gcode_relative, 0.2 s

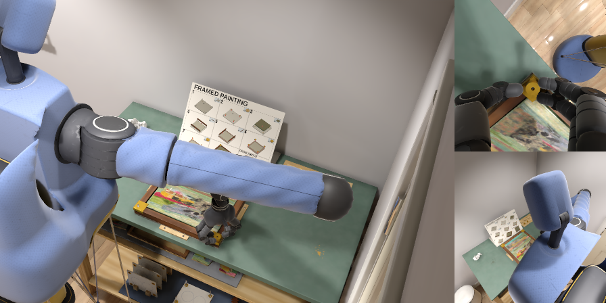R 380 -419 47, 0 0 -100, -68 73 0, 24, tips 0 -24 158, 15 23 160, -15 23 160. Base. Camera -646 -861 1571, 66 28 -70, 43 -90 5

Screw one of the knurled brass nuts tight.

G91 G1 X0.7 Y0.9 Z0.1 A0.1 B0.0 C20.5 S23.9
